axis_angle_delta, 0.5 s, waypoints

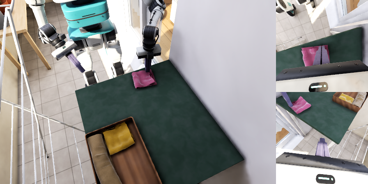R 413 -142 71, 54 35 -77, 49 -87 -5, 0. L 518 224 19, 1 -4 -100, 15 99 -4, 2. Base. Camera 1157 -74 784, -54 19 -82, 38 92 -3

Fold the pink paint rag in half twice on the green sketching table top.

right position: 0.0 0.0 0.0; rotation: -0.73 0.38 -0.57 0.1
left position: 0.1 0.5 1.5; rotation: -1.00 -0.03 -0.01 3.3; gripper: 0.2
